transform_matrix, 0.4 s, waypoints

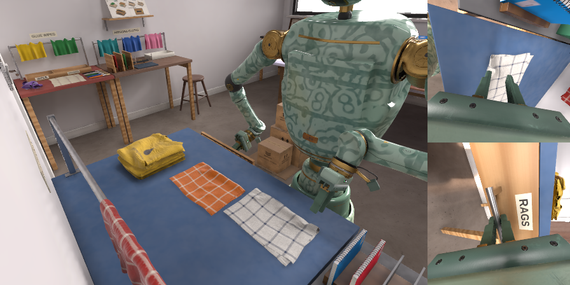R 161 -421 660, 91 0 -41, 41 1 91, 12. L 350 172 835, 48 -9 -87, 88 1 48, 31. Base. Camera 904 426 1376, -52 -69 -50, -78 62 -4
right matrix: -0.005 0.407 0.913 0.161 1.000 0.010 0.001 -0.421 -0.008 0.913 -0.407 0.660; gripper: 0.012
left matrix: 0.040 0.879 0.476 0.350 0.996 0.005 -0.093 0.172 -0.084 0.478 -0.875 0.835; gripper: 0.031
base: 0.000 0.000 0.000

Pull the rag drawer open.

right matrix: -0.014 0.422 0.906 0.086 1.000 0.014 0.008 -0.420 -0.009 0.906 -0.422 0.659; gripper: 0.000
left matrix: 0.040 0.878 0.476 0.350 0.996 0.005 -0.093 0.172 -0.084 0.478 -0.874 0.835
